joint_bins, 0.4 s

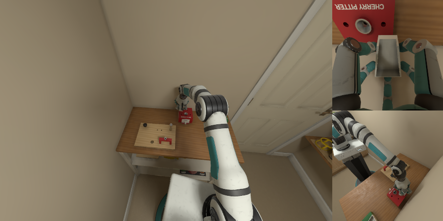R joints -21 57 65 -5 41 -22, 775 260 147, 30 6 -95, 65 71 25, 59, tips 0 -42 146, 40 -11 146, 21 27 146, -21 29 146, -31 -11 146. Torso joints 822. Base. Camera 21 209 888, 65 17 -74, 25 -97 0

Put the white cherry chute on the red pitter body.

142 142 115 134 127 110 71 128 128 128 127 127 128 127 128 128 128 128 128 128 128 128 128 128 128 128
